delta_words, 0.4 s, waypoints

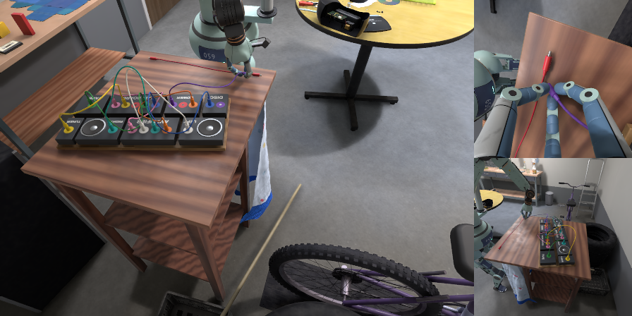R -2 579 863, 14 96 24, -48 28 -83, 10, tips 0 -14 145, 11 5 146, -11 5 146. Base. Camera 1478, -4 77 63, 100 5 0

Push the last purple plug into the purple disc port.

R up 19 close 10t500502499i494497497m507497497 B500500500
